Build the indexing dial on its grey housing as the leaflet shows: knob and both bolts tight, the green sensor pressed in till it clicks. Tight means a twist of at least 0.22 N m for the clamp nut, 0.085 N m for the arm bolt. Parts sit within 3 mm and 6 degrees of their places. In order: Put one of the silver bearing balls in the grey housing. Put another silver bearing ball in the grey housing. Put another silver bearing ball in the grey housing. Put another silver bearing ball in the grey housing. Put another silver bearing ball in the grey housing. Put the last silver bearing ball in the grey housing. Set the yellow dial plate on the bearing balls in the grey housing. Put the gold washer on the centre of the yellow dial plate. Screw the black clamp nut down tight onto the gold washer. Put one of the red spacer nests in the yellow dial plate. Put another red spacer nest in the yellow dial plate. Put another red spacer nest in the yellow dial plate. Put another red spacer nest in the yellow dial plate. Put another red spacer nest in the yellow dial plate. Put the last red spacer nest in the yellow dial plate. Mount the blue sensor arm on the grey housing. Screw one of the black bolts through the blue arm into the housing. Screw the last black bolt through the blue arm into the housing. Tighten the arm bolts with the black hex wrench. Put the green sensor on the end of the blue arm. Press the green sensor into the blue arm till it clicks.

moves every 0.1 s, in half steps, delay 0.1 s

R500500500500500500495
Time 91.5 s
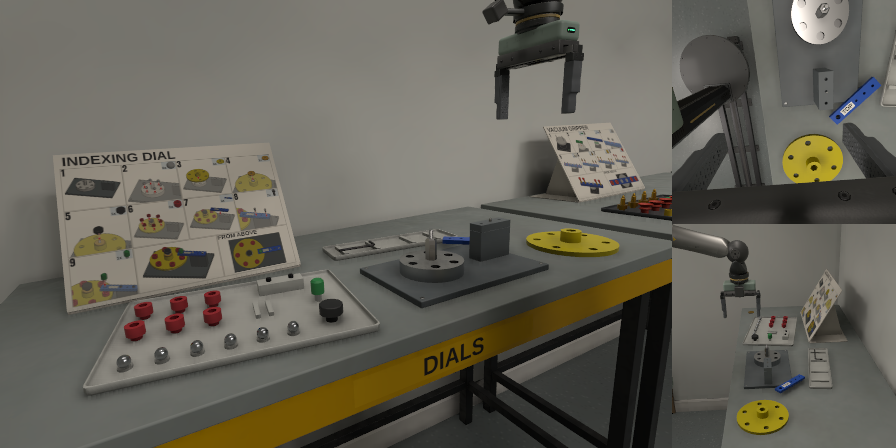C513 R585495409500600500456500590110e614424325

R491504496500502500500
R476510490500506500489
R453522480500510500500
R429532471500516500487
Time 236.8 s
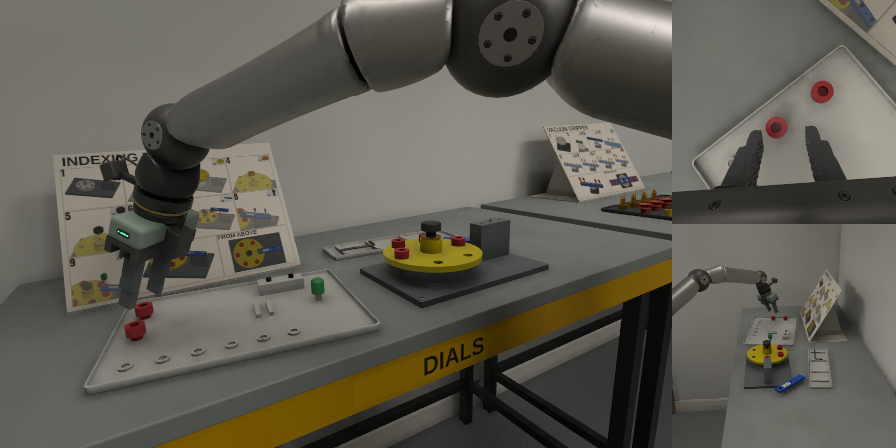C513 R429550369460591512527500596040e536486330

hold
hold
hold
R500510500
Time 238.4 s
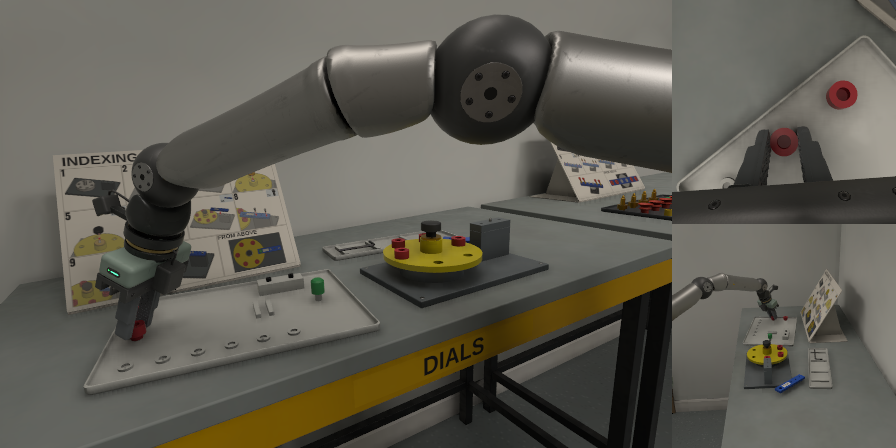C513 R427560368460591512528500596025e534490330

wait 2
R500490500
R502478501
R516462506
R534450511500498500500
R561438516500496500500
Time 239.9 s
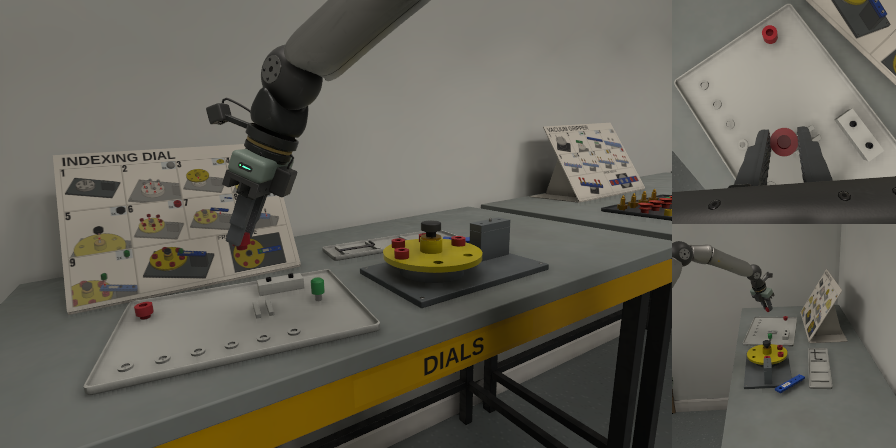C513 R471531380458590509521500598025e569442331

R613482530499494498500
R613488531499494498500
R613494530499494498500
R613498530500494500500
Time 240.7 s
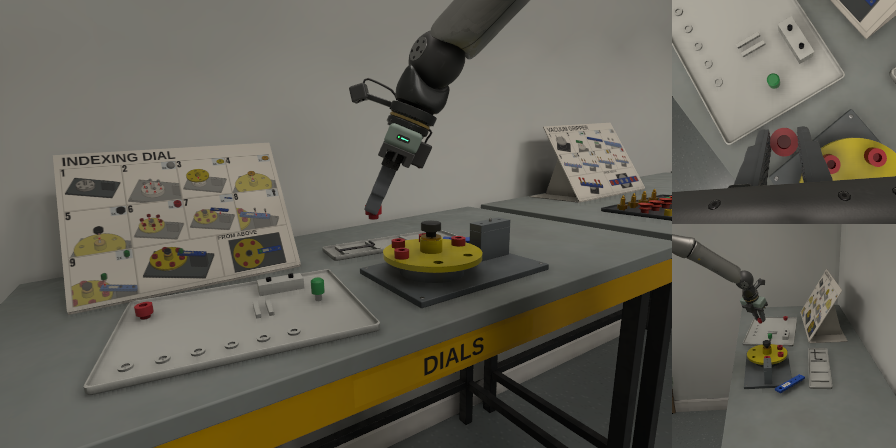C513 R518527393458590506514499599025e596429332

R613512530498496501500
R608524529498496499500
R602538527499494498500
R581558522
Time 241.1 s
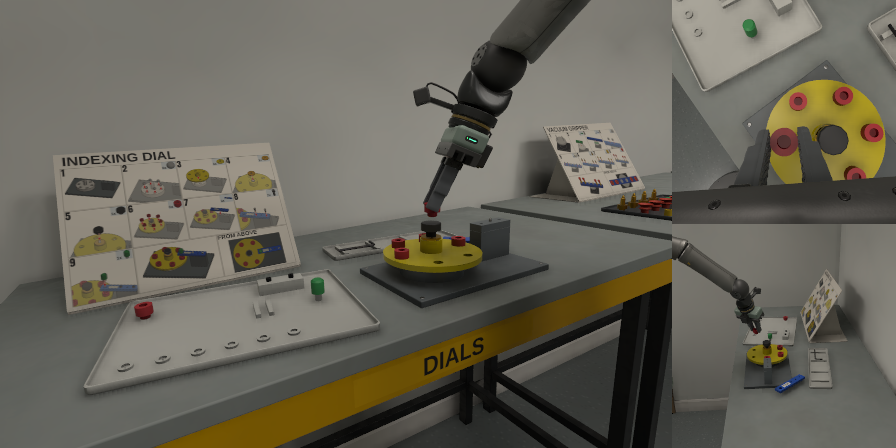C513 R545531401457590504509500600025e606427334

R556570515500498500500
R531562508
R514544504
R502522501
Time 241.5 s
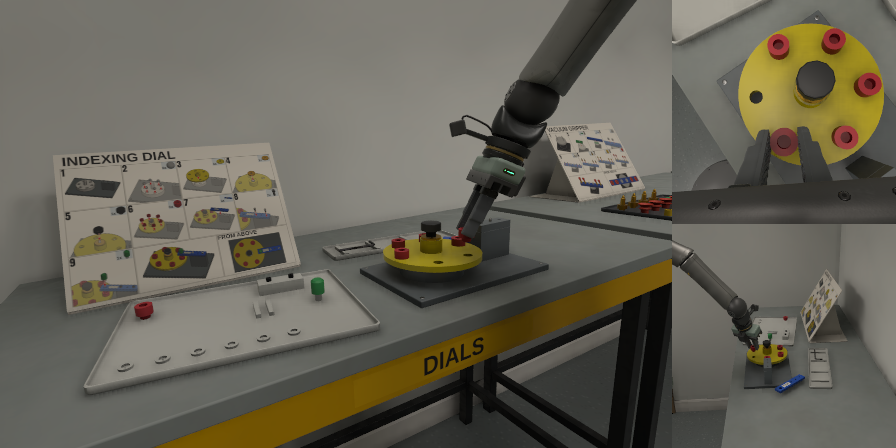C513 R556544404457590503508500600025e605429341

R500506500
hold
hold
R498510501
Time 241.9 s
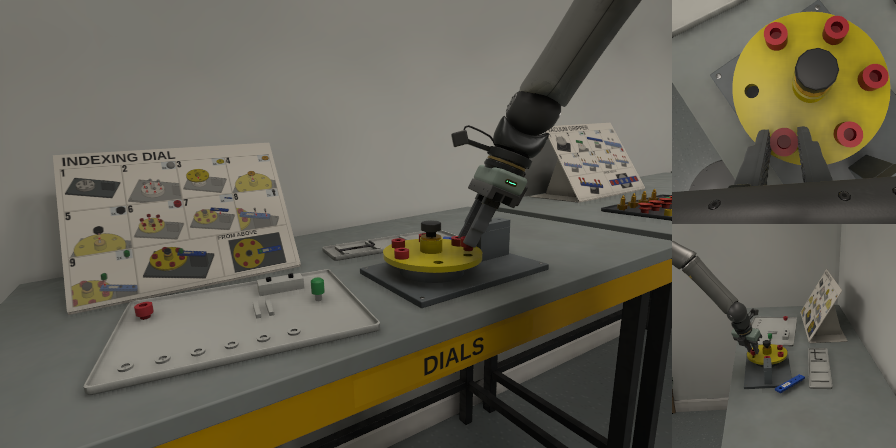C513 R556546404457590503508500600025e604430342

R500518500
R500520500
R500516500
R500510500
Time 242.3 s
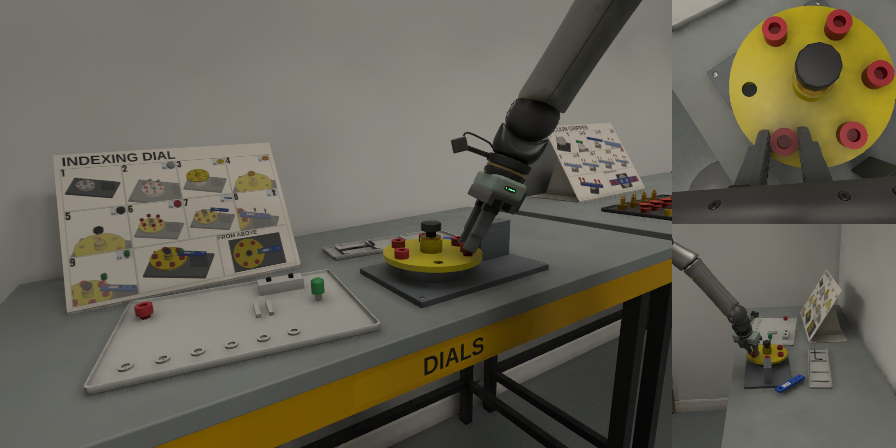C513 R556550404457590503508500600025e603431344

hold
hold
R500500500499500498510
R500500500499500498509
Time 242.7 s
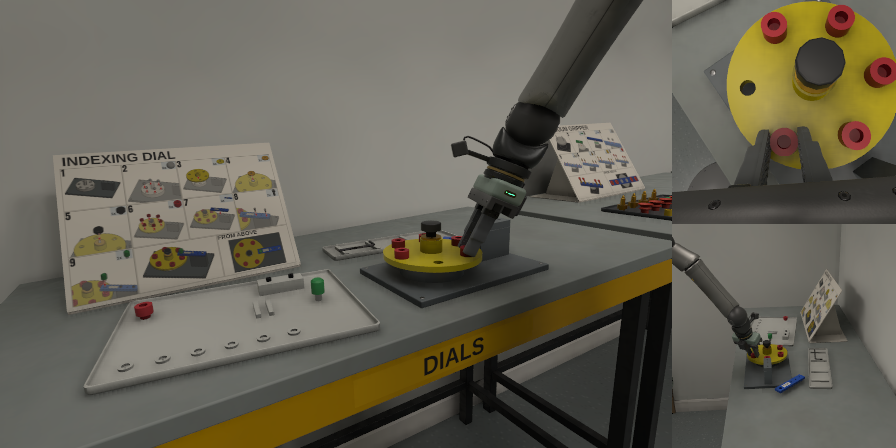C513 R556550404457590503508500600025e603431345

R500500500500500500500
R500500500
hold
hold
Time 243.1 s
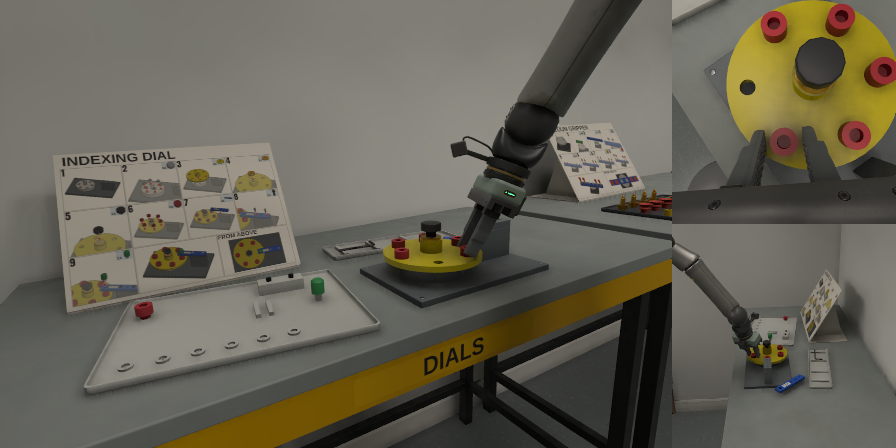C513 R556550404458591503508500600034e603431344

R500488500
R500474500
R496452499
R483434499
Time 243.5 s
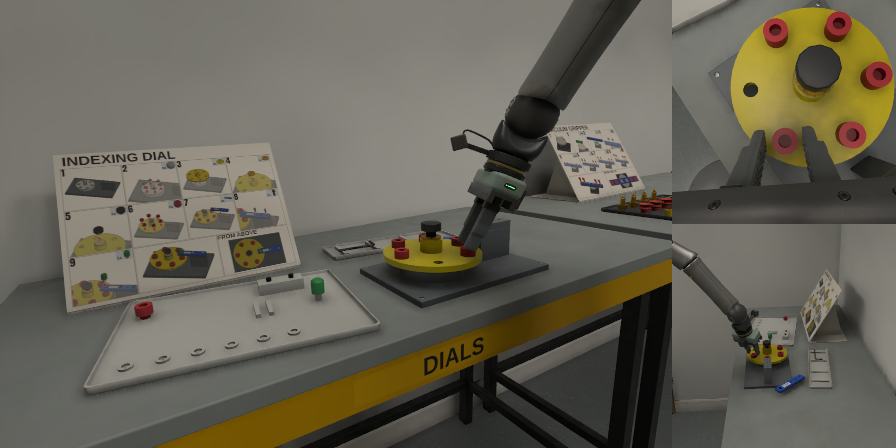C513 R556546404458591503508500600034e604430343

R448430494501500502500
R414438490502502506500
R390456486500502506500
R381476485500502506503
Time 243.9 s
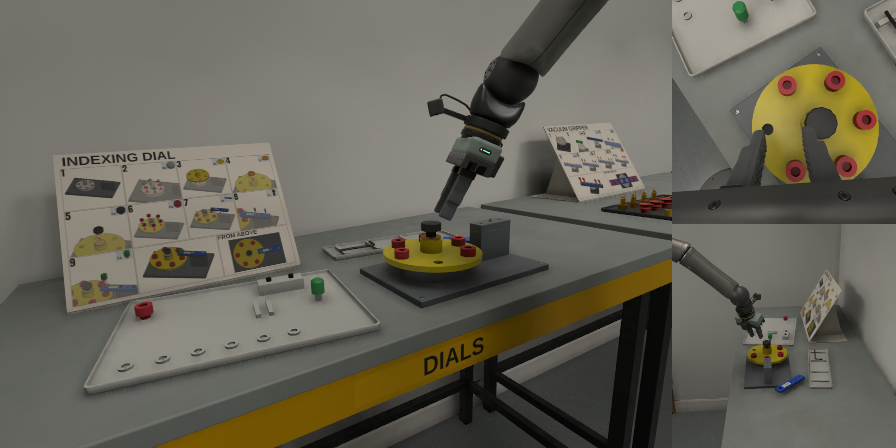C513 R542532402456590504509500600034e605427335

R377490484500502506500
R377496484502504508500
R375498485502504508500
R375498485502502508500
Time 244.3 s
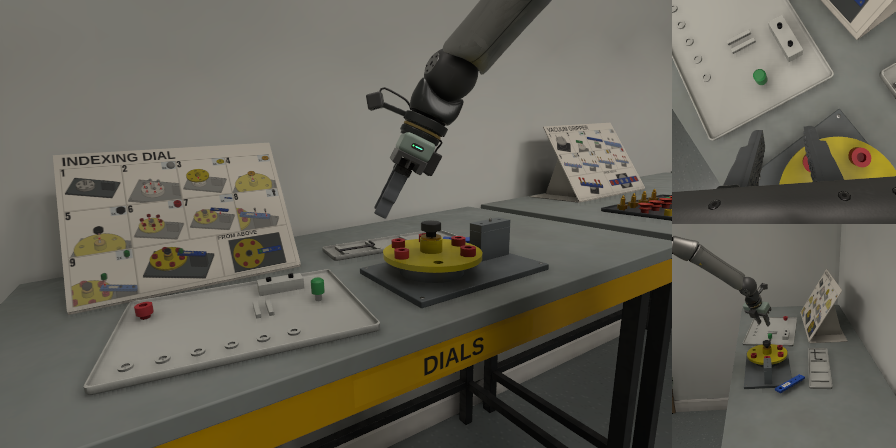C513 R512530398451587506511500599037e592432337

R377500484500502508500
R377502486500502508503
R375504486502502508500
R375508485502504508500
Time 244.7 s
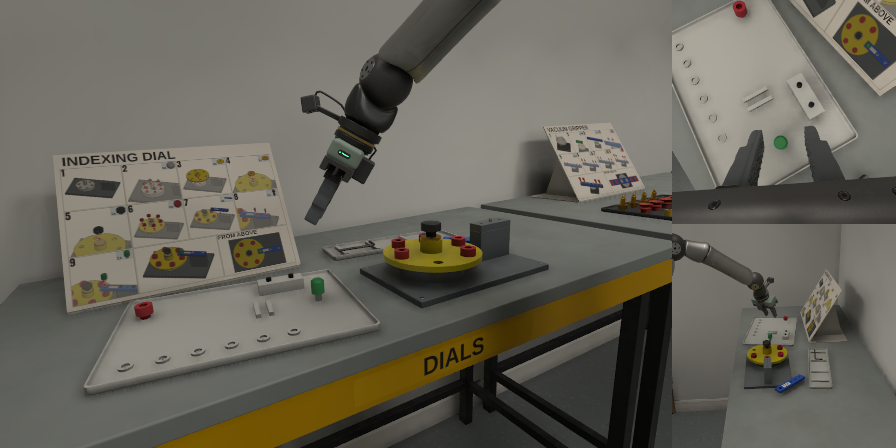C513 R484530394447585507513500599040e578439339

R377516486502504508500
R380522487502502508500
R382530487502502508500
R382534487502504508500
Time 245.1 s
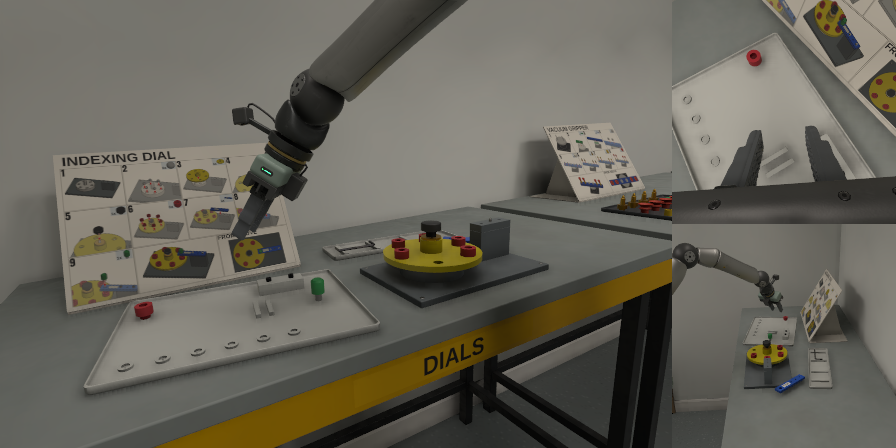C513 R458535390443582509515500599040e561452339

R383542486502504506500
R386546487502502506500
R395548491502502508500
R408546491502502508500
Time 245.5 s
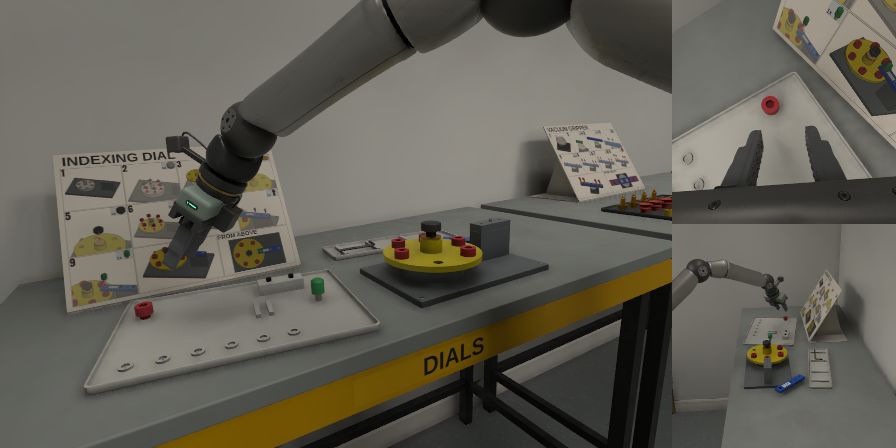C513 R435543387441580510516500599040e548467338

R432534495502502506500
R456524498
R479512500
hold
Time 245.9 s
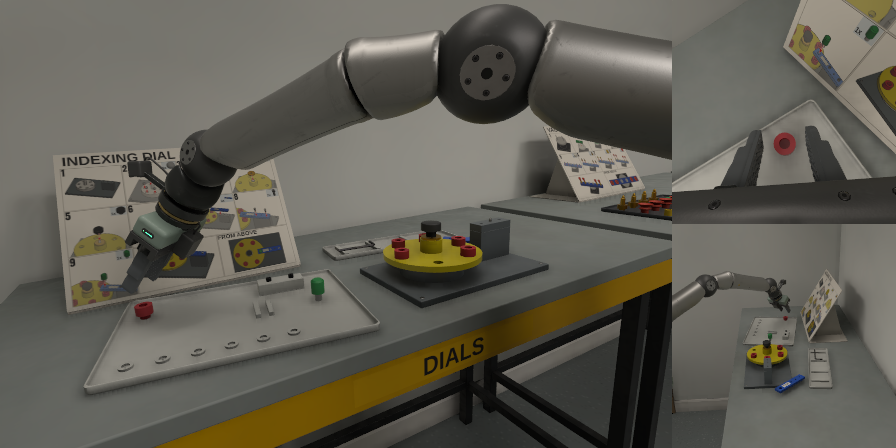C513 R422550385439578511517500598040e538487339

R499500502
hold
hold
R502510499
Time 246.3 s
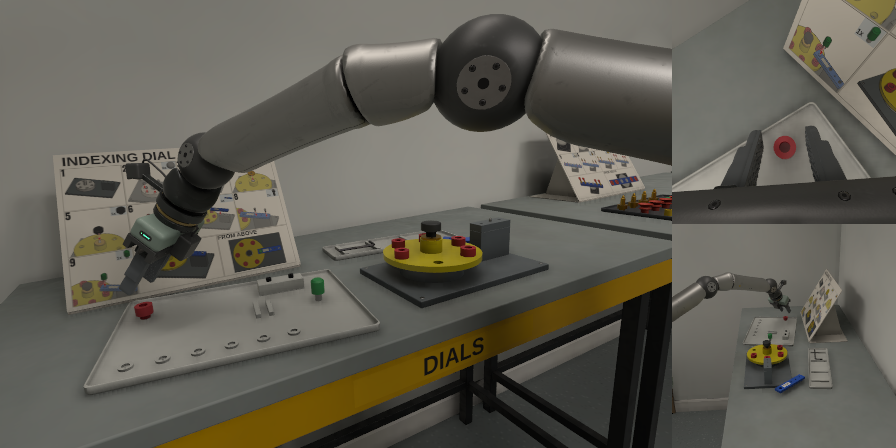C513 R422550385438578511517500598040e538487339

R502522499
R500534500
R498538501
R500534500
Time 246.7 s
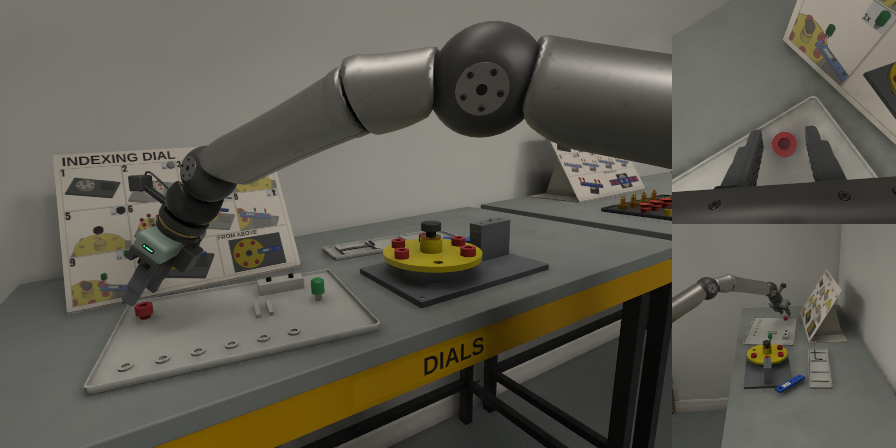C513 R422555385438578511517500598040e538489340

R500524500
R500512500
hold
R500500500
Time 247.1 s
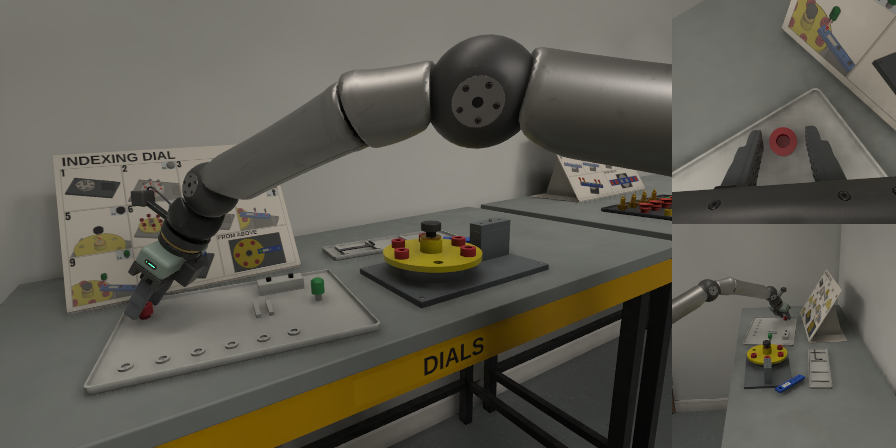C513 R422560385438578511517500598040e537491340

R500500500500500500460
hold
hold
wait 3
R500490500
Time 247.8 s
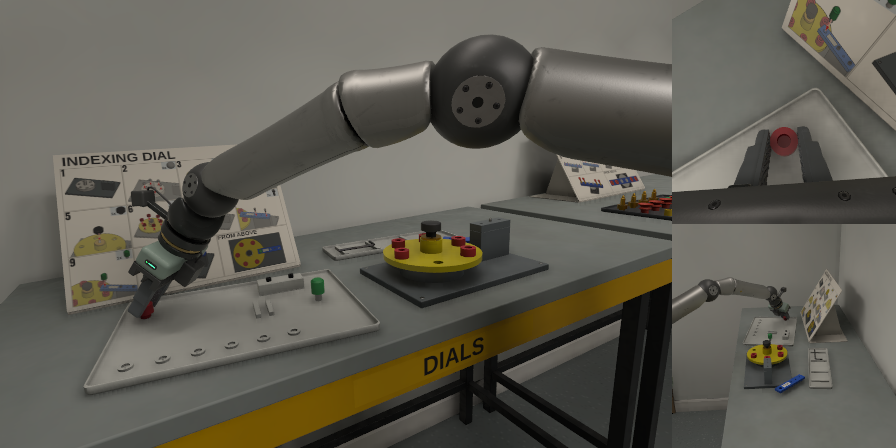C513 R422560385438578511517500598025e537491340

R504480501500502500500
R521466502500510500500
R545460506500522500500
R578458511500536500500
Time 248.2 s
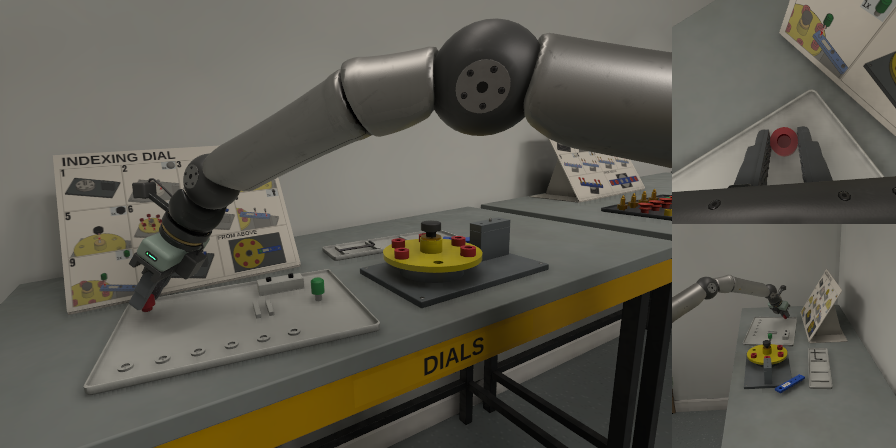C513 R424556385439578513521500598025e538486339

R606464515500548500500e532398418
R622470517500556500500
R626476517499558498500
R628480517501558498500
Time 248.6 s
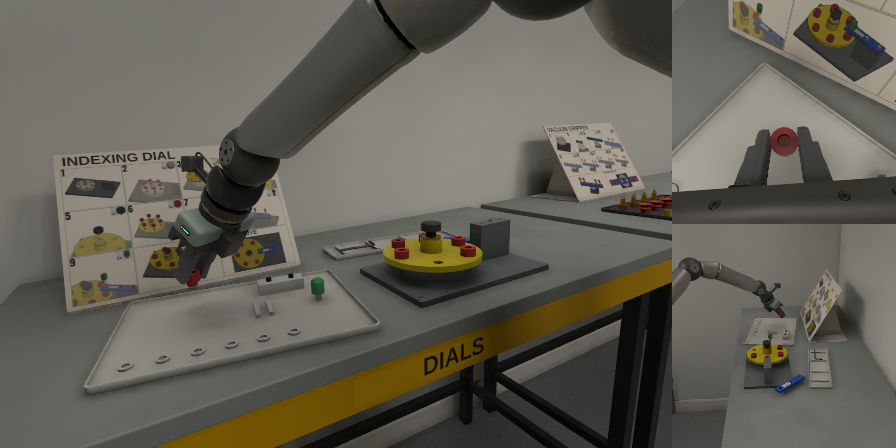C513 R445548388445577532551501586025e545465323

R630484516501558498500
R629488514501558498500
R631492514499560498500
R631494512499560498500
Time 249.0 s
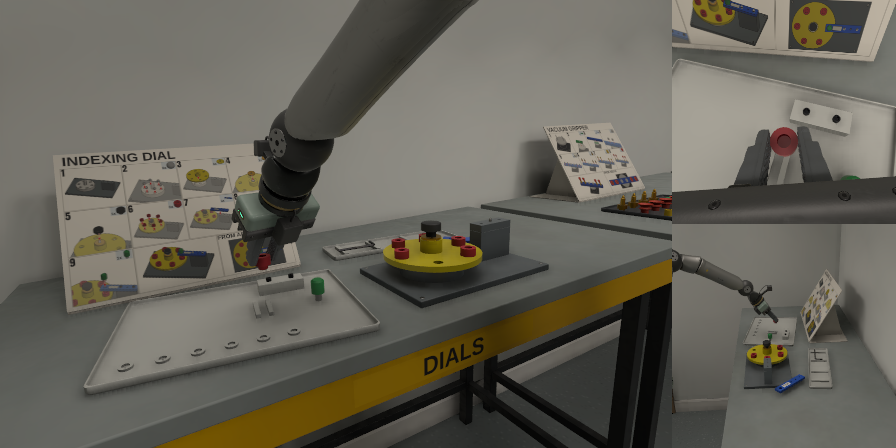C513 R477544392467578554585500552025e550459298

R631498512501560498500
R631500512501558498500e488542429
R632500509501558498500e487544441
R632500509501560498500
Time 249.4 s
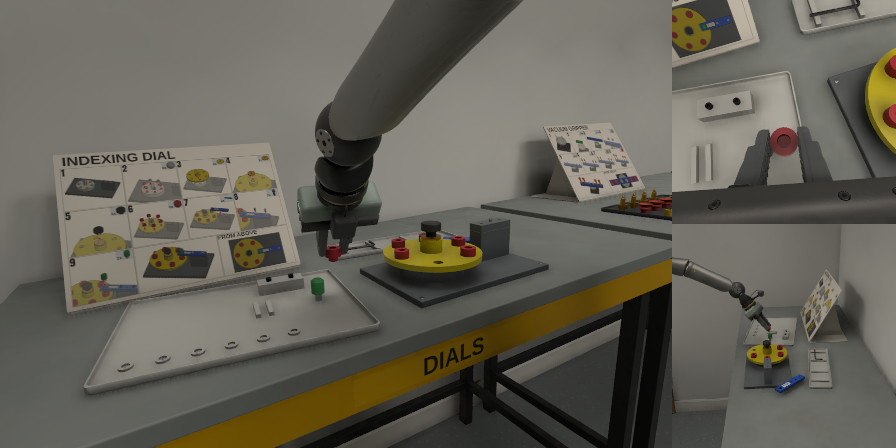C513 R506543395493578562599500511025e549465283

R629502508500560500500
R620504505500554500500
R607506504501548498500
R580508504501536498500
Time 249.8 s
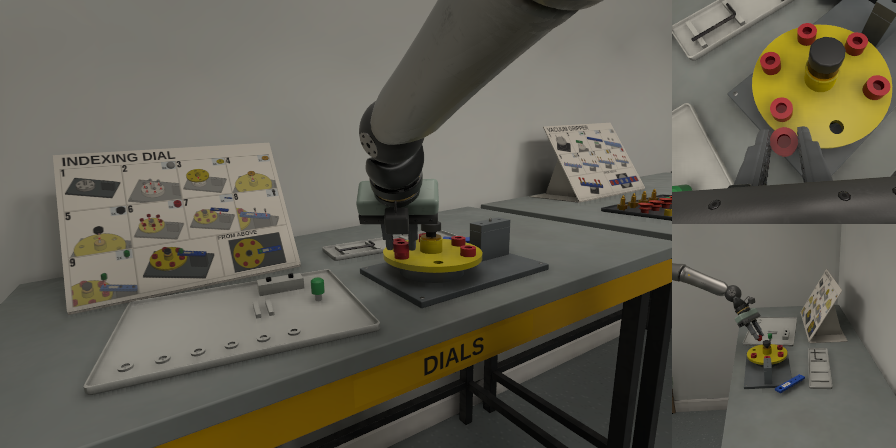C513 R530544397516578560596501473025e547470280

R552510501499524498500
R525506501499512498500
hold
hold
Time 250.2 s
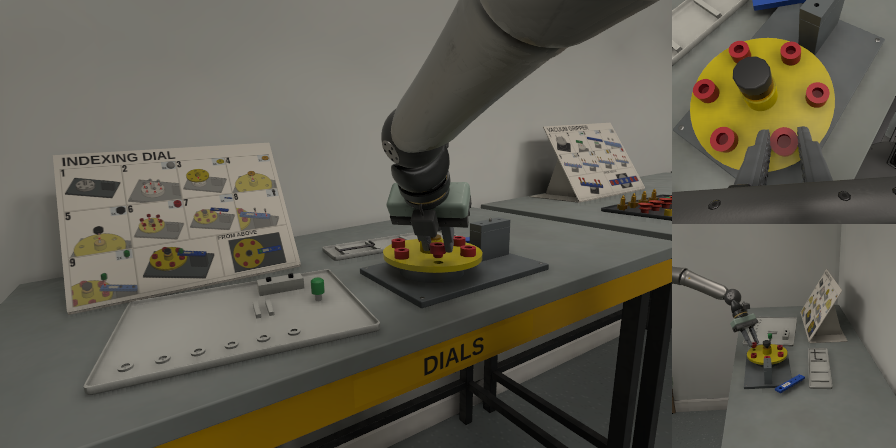C513 R543546397528578556589499455025e545474280

R500510500
R501520502
R501520502501500502500
R500518500
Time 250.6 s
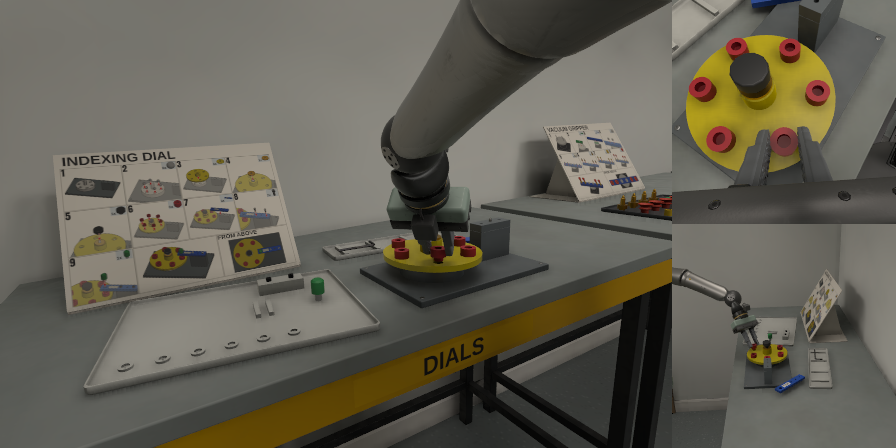C513 R543548398529578556589499455025e544475280

hold
hold
hold
R500500500500500500510
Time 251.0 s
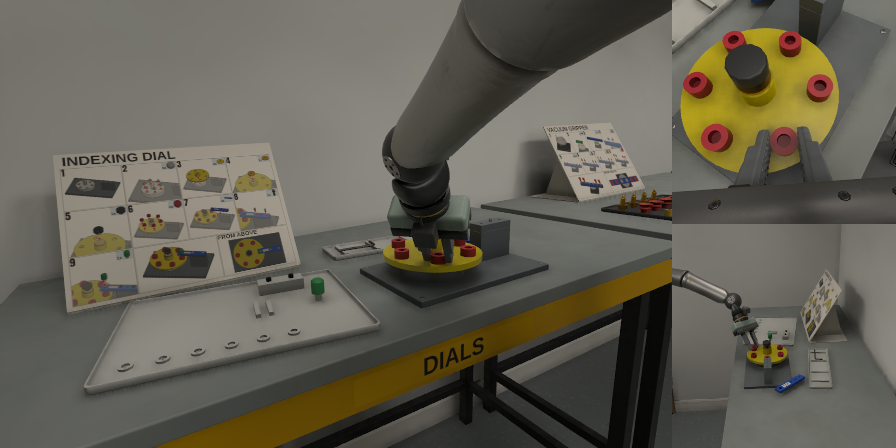C513 R543550398528578556589500455025e543476281

R500500500500500500509
hold
hold
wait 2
R500490500
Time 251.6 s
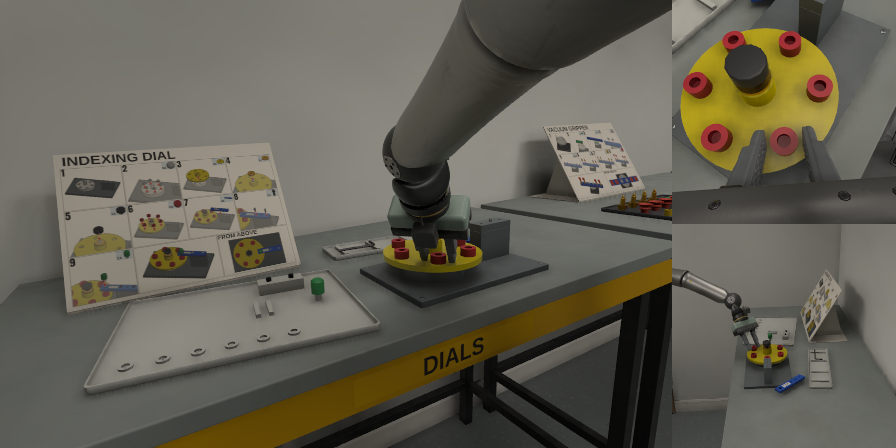C513 R543550398528578556589500455034e543476281

R501474502498498501500
R505456509496492501500
R511444522492484502503e530438523
R521440542485468504500e555394559
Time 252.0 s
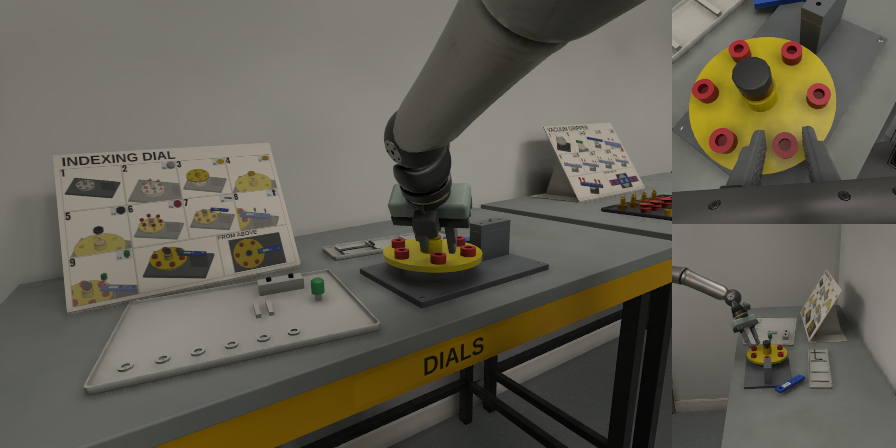C513 R543543399525579556591500459034e548467283

R530444560477452507500e587360600
R539460570471444506503e609364631
R539476570470440505505e610396641
R539486568473440502500e588436629
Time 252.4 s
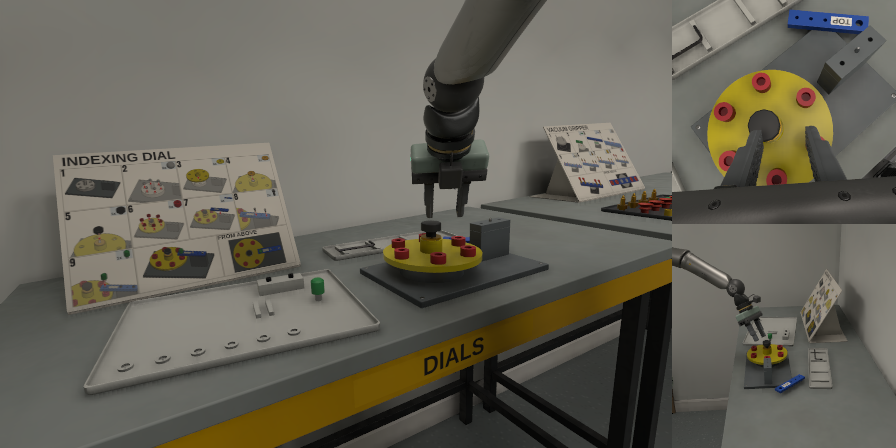C513 R549533410506588547599499489040e562445302

R538492566474442497500
R540498565473442493500
R545502568472440491504
R549510569471438488500
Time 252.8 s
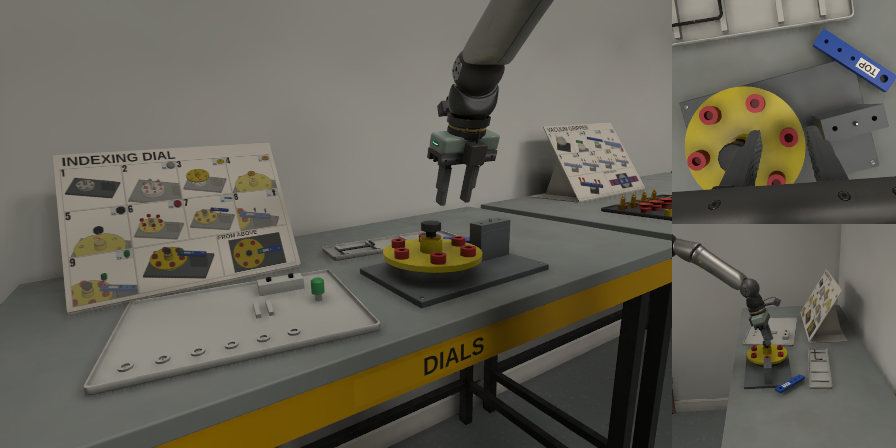C513 R559532427491597524592499539046e578438335

R552520570475438484500
R554536572478440481500
R554548572479440479500
R548560565484446480500
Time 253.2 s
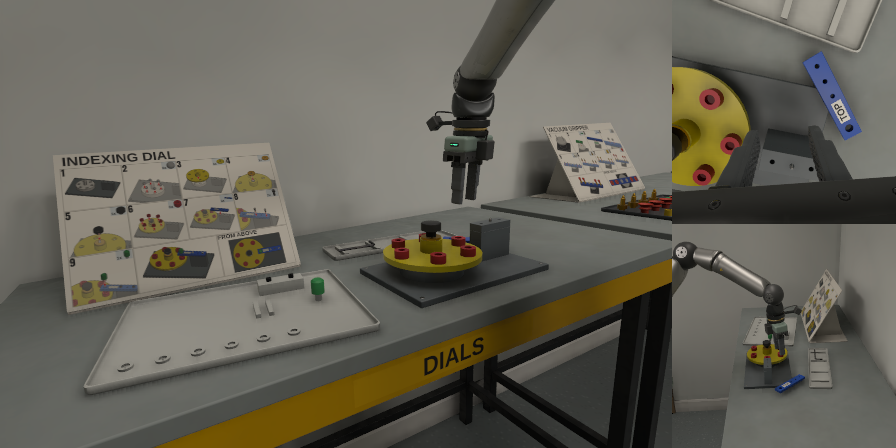C513 R568536441496600504569499573046e577446353

R541564555489456482503
R530556537494468485500
R517542524497480490500e489538528
R508522512499490496500
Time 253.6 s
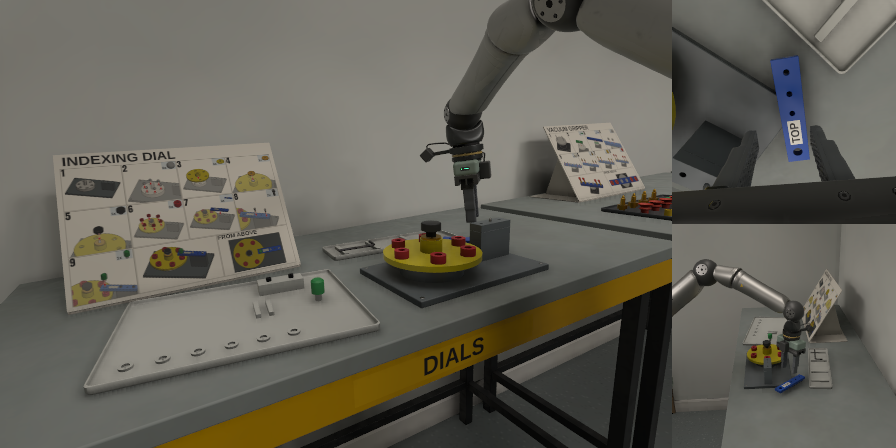C513 R577550453512599495538500592049e575462371

hold
hold
hold
R500518500
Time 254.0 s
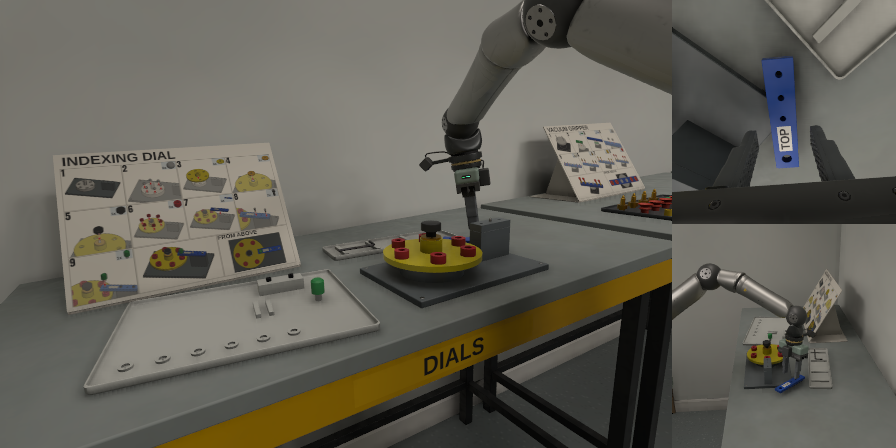C513 R578552454513599495536500593049e575463372

R500536500
R500544500
R500540500
R499526498
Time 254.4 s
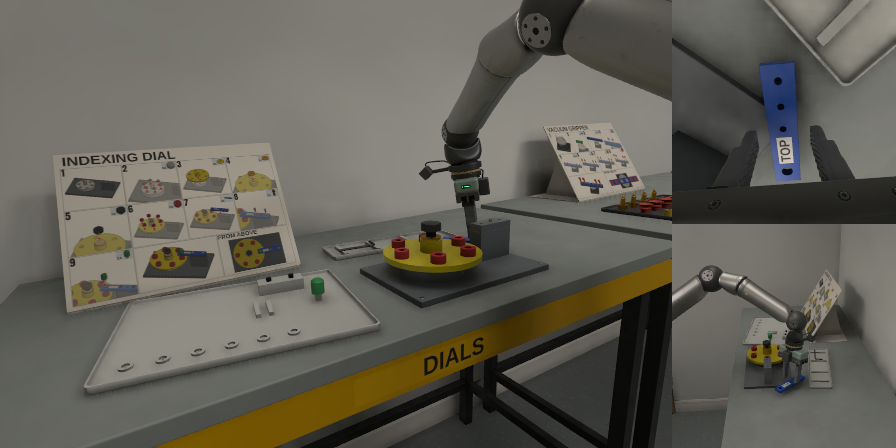C513 R578558454513599495536500593049e574466374

hold
hold
R500498500502500499460
R500500500502500499460
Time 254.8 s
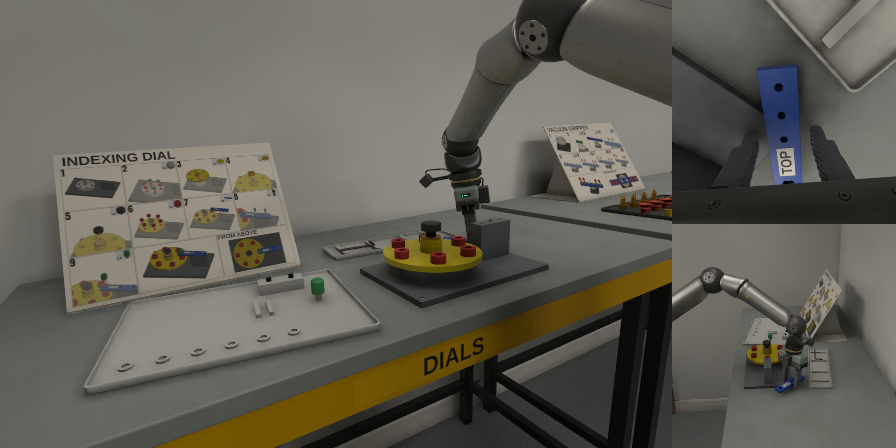C513 R578561454513599495536500593049e574467374

R500500500500500500471
hold
hold
hold
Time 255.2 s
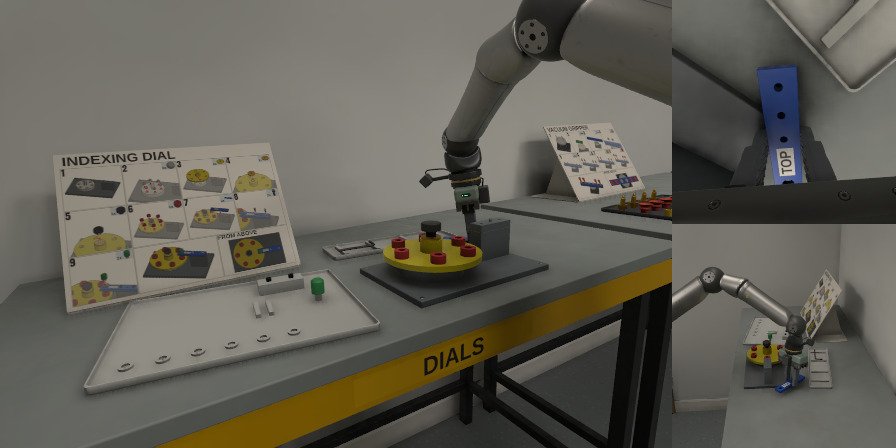C513 R578561454513599495536500593030e574467374

R500488500
R500472500
R499448498500502500500
R499428496500510500500
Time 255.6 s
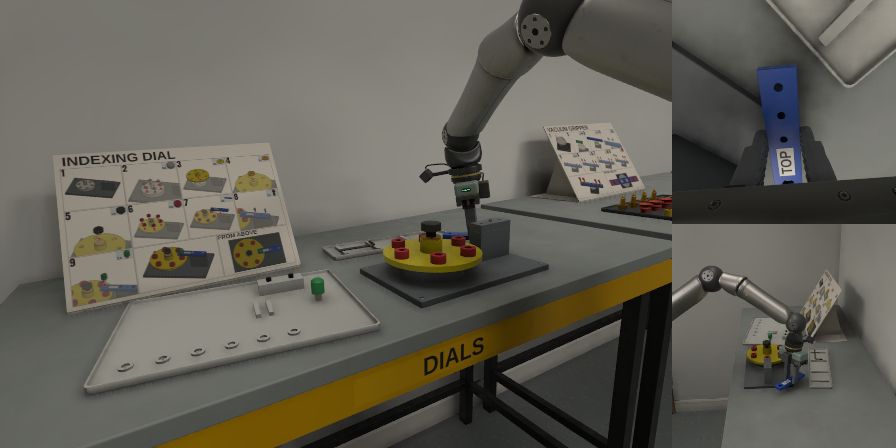C513 R578557454513599495536500593030e574466373

R496412485500536500500
R494410471499564498500e495472470
R491436461498586501500e487482470
R490466457498596501500
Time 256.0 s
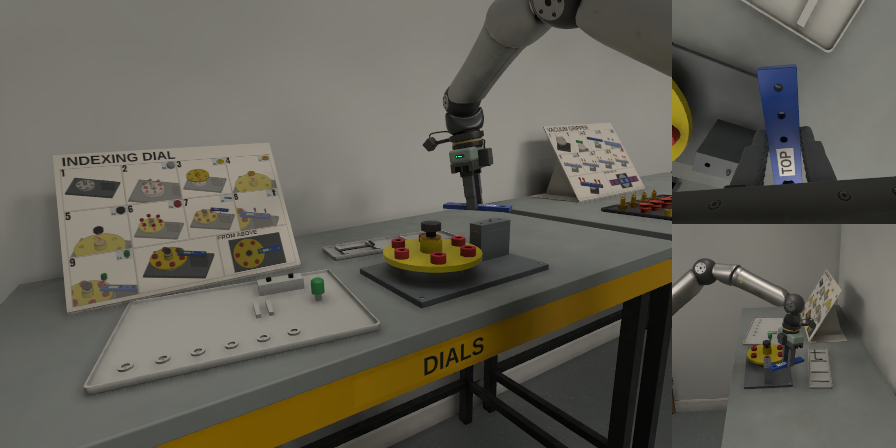C513 R577538448509599491573500568030e574458366

R490486457500600500500
R488496458500600500500
R488502458500600500500
R488504460498600501500e477492465
